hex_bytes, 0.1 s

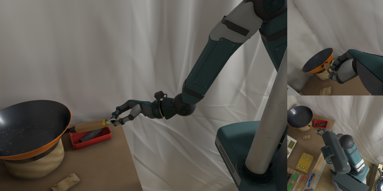R -93 462 590, -81 37 -46, -47 6 88, 11, tips 14 34 124, 22 55 123, 5 64 125. Base. Camera 1468, 0 52 85, 100 -1 0

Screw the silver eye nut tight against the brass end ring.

8008008008008008009168067CE80081187280080D7F17FA800800800
